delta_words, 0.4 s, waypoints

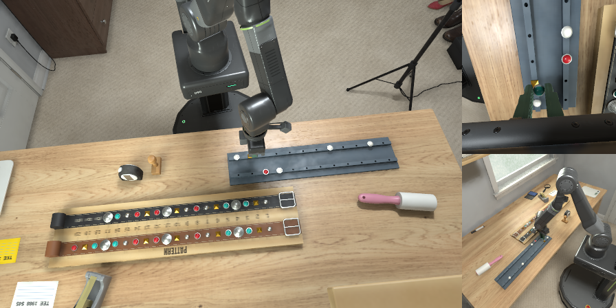R 32 845 416, 0 100 0, 9 0 -100, 17. Base. Camera 928, -5 90 43, 100 5 0

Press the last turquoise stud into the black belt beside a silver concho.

R left 97 up 8 near 39 tipaway 0 close 17 B500500500
